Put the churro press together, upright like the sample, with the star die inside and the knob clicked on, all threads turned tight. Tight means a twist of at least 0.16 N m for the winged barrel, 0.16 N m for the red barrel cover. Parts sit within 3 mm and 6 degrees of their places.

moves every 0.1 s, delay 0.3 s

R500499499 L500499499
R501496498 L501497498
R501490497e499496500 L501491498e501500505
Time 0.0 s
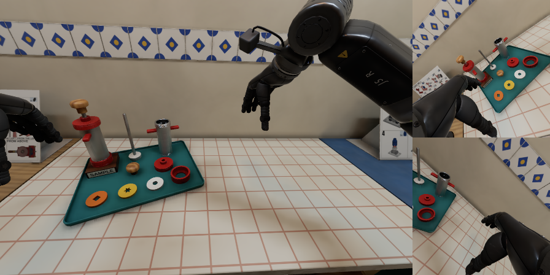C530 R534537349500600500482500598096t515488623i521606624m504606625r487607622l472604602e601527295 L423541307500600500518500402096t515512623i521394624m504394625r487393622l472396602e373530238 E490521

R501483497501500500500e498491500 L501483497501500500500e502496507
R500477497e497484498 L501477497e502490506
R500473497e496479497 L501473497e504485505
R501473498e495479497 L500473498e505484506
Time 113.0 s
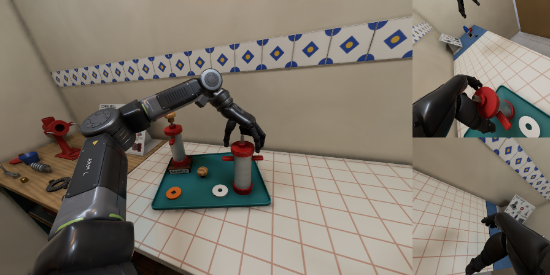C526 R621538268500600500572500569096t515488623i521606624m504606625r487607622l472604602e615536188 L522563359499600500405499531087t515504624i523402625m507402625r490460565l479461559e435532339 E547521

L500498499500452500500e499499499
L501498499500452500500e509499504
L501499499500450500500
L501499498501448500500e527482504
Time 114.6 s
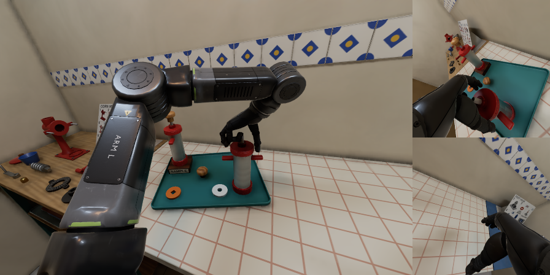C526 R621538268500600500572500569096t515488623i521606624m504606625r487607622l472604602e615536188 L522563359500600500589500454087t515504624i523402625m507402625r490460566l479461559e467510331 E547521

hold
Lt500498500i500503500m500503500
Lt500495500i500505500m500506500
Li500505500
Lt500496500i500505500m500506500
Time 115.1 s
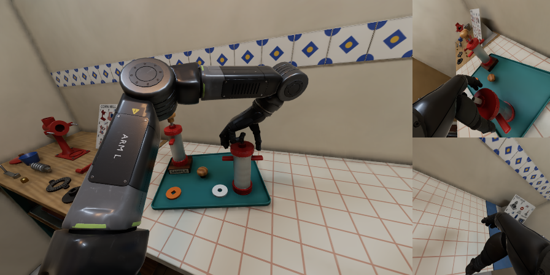C526 R621538268500600500572500569096t515488623i521606624m504606625r487607622l472604602e615536188 L523563359500600500593500464087t515504624i523402625m507402625r490460566l479461559e471509330 E547521

Lt500496500i500505500m500505500
Lt500496500i500505500m500505500
Lt500496500i500505500m500500501
L499499499t500494500i500503500m500503500
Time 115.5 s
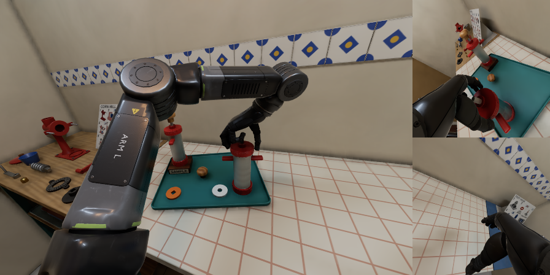C526 R621538268500600500572500569096t515488623i521606624m504606625r487607622l472604602e615536188 L523563359500600500593500464077t515500625i523407625m507408625r490460566l479461559e471509330 E547521

Lt501477499i500511500m500511499r500499498l500500498
Lt502462495i499518499m499520496r500500497
L499500499500501500500t503457493i498521499m499521496l501500497
L499503499500506500500t503456491i498523498m499523495r500500497
L499507499500515500500r500500497l501499498
L499507499500532500500l500500498
L499507499500548500500t501457491r499500497l500500498e466501504
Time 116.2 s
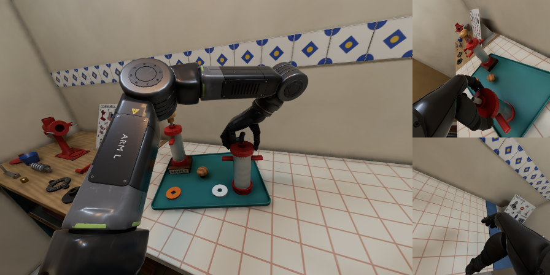C526 R621538268500600500572500569096t515488623i521606624m504606625r487607622l472604602e615536188 L522563359500600500593500464068t515495624i524412625m506411625r491460564l478461558e471509330 E547521

L499507499499556500500e456505505
L499507499499557501500r500499497l500499498e451518511
L499507498499557501500e449532516
L498507498499558500500e447543517
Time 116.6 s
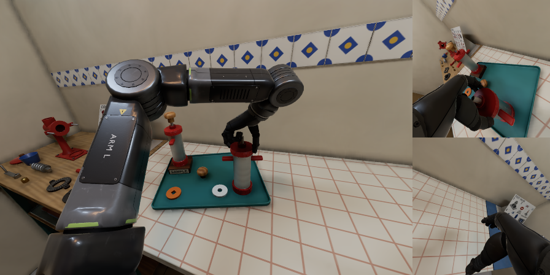C526 R621539268500600500572500569096t515488623i521606624m504606625r487607622l472604602e615536189 L523563359500600501577500437067t517494625i524412625m506412625r491460561l479460555e462508331 E547521

L498507498499557500500r500499498l500499498e451542511
L497507498500557500500e454540505
L497507498500556501500e462536502
L497507498500555501500m501523496r499499499e471530500
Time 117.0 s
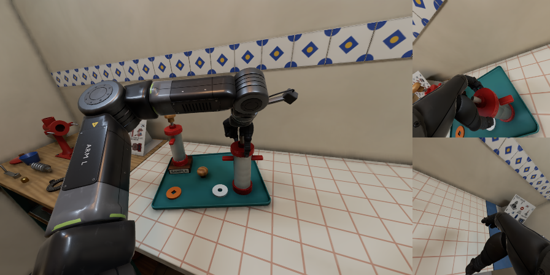C526 R621538268500600500572500569096t515488623i521606624m504606625r487607622l472604602e615536189 L523563359500600500507500400067t516494624i524412625m506412625r490459558l479459553e442519336 E547521

L497507499499554500500
L497507499499553500500
L497507500499553501500
L497507500500552501500
